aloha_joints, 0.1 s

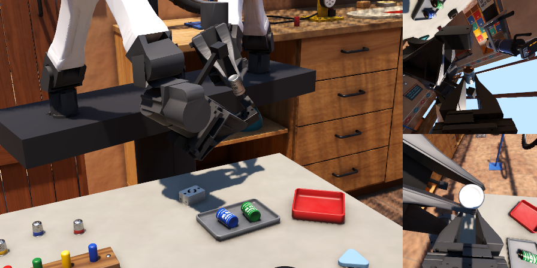R joints 4 34 104 39 36 106, 442 -112 118, -2 81 -58, 98 -10 -18, 27. L joints 56 34 115 -63 114 -27, 448 -125 199, 84 -54 7, 46 78 43, 20. Camera 1123 -700 428, -75 56 -35, 60 80 -3
[0.982, 0.586, 2.010, -1.100, 1.982, -0.471, 0.26, 0.064, 0.593, 1.824, 0.676, 0.621, 1.849, 0.37]

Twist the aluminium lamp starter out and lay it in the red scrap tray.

[0.978, 0.586, 2.008, -1.050, 1.935, -0.500, 0.13, 0.035, 0.593, 1.839, 0.697, 0.621, 1.876, 0.23]
